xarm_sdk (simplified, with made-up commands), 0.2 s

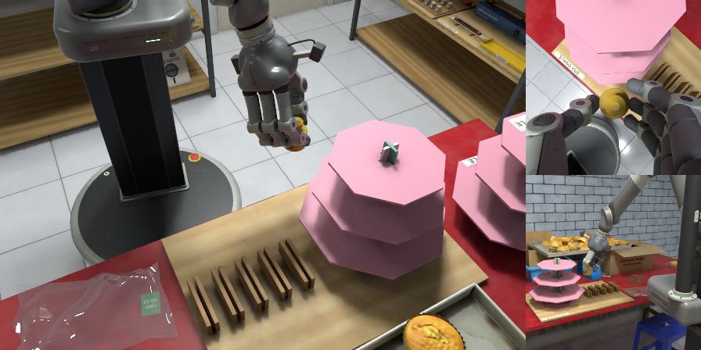R 504 307 229, 25 30 -92, 78 -63 0, 39, tips 0 -31 176, 30 26 178, 0 32 178, -30 28 177. Camera 1103 87 789, -65 18 -74, 26 97 0
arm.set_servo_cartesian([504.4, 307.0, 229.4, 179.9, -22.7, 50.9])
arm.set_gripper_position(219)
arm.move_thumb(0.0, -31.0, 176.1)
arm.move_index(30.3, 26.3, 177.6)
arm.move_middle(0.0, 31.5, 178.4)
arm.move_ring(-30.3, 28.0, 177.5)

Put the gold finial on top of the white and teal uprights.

arm.set_servo_cartesian([518.1, 323.0, 272.2, 179.7, -22.3, 51.0])
arm.set_gripper_position(136)
arm.move_thumb(0.0, -28.7, 175.5)
arm.move_index(30.3, 25.9, 177.7)
arm.move_middle(0.0, 25.9, 177.4)
arm.move_ring(-30.3, 27.6, 178.2)
